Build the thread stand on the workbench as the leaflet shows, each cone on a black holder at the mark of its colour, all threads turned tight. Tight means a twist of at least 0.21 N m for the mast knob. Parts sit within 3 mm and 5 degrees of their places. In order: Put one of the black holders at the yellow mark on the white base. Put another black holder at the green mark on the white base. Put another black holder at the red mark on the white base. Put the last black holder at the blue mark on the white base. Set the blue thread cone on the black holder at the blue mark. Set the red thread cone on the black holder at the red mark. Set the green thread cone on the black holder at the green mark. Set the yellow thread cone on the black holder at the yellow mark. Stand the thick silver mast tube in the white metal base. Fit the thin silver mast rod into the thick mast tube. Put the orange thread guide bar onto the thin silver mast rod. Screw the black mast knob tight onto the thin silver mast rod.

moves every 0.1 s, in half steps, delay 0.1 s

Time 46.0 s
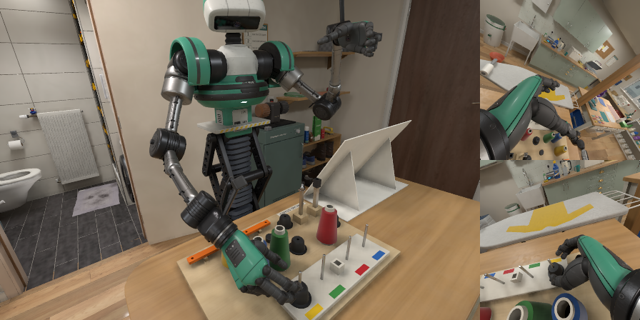C520 R520593336572569512515501401044t515517624i524576625m506576625r490541564l479539558e439554428 L568484408430528434431497572096t515512623i521394624m504394625r487393622l472396602e598540506

R522436547498514532500
R524438548497516534500r500499501
R526448550496516536500l501500501
R527460555496516536500
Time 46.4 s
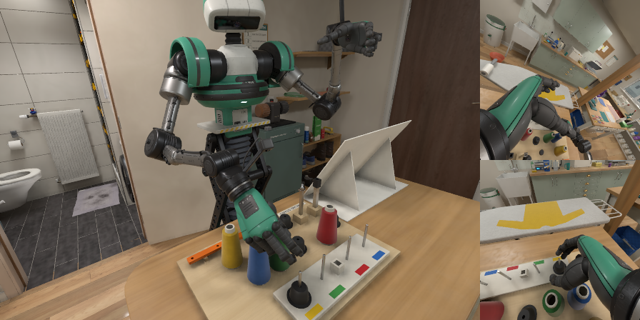C520 R524583344556583504504502400044t515517624i524576625m506576625r490540566l478539559e437555430 L568484408430528434430497572096t515512623i521394624m504394625r487393622l472396602e598540506

R530474564497516534500
R535490571499516535500
R535508571498514537500
R534522567498514537500
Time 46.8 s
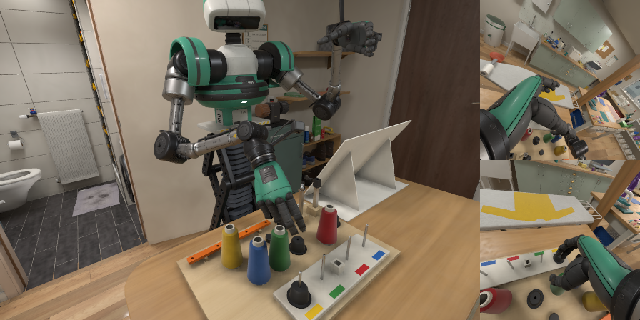C520 R530580359530595496491498400044t515517624i524576625m506576625r490540566l479539560e447558431 L568484408430528434430497572096t515512623i521394624m504394625r487393622l472396602e598540506

R532538560498516537500
R529548555498516537500
R523552546498512532500
R518548534499510527500
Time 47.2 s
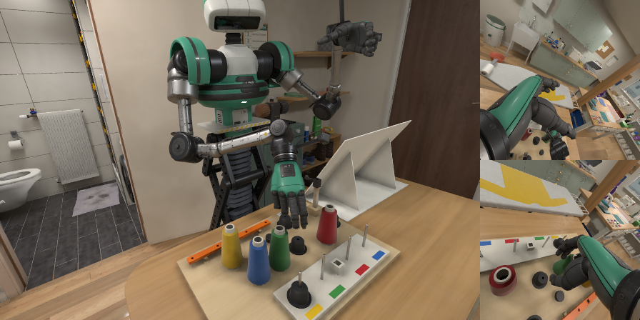C520 R535589370505600492481493402044t515517624i524576625m506576625r490540566l479539560e460559433 L568484408431528434430497572096t515512623i521394624m504394625r487393622l472396602e598540506

R511548522500506516500e528498503
R506542510
R501526502
hold
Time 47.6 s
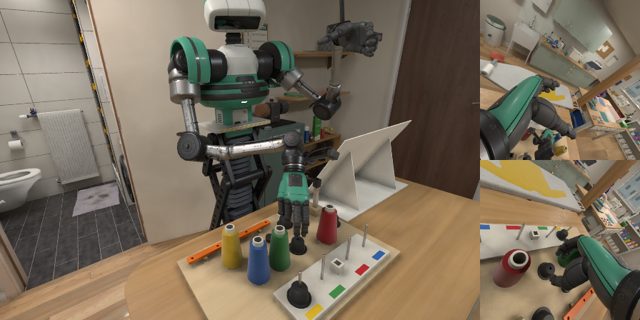C520 R536597372497600492478491403044t515517624i524576625m506576625r490540566l479539560e463559434 L569484408430528434430497572096t515512623i521394624m504394625r487393622l472396602e598540506

R499500502500500500500
hold
R500502500
R499514498
R497526497
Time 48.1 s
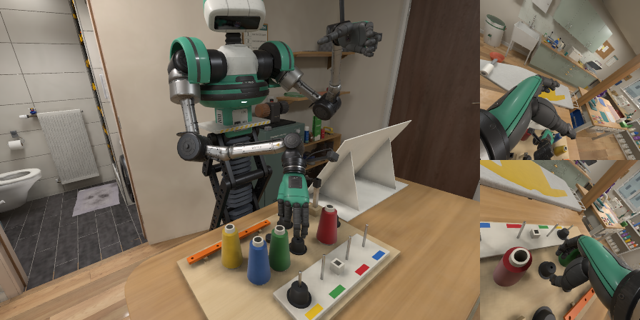C520 R536599372497600492478491403044t515517624i524576625m506576625r490540566l479539560e463559435 L568484408430528434430497572096t515512623i521394624m504394625r487393622l472396602e598540506

R497536497
R499538498499500502500
R499536498
R499528498
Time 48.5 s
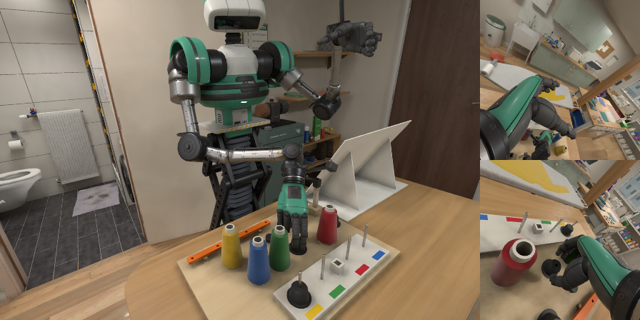C520 R535606372496600491478491403044t515517624i524576625m506576625r490540566l479539560e463559436 L568484408431528434430497572096t515512623i521394624m504394625r487393622l472396602e598540506

R498516499
hold
hold
hold
R499502498500502500500t500505500i500495500m500495500
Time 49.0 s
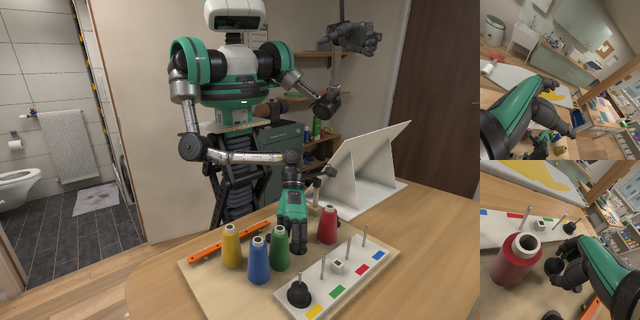C520 R535608372496600491478491403044t515517624i524576625m506576625r490540566l479539560e463560436 L568484408430528434430497572096t515512623i521394624m504394625r487393622l472396602e598540506

hold
R501502498t500505500i500495500m500495500
Rt500504500i500494500m500495500
R500500500500498500500t500504500i500495500m500495500
